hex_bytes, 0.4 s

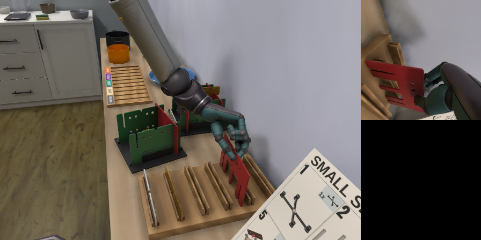R 145 430 516, 21 63 -75, 97 -2 25, 0, tips 14 40 124, 23 53 125, 6 54 125, -10 40 63, -21 39 57. Camera 553, 1 54 84, 100 -3 0

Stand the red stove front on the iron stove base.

6CF8036F4800800800FFF8008008008027F37F98008008008017FF7E07F98047E4
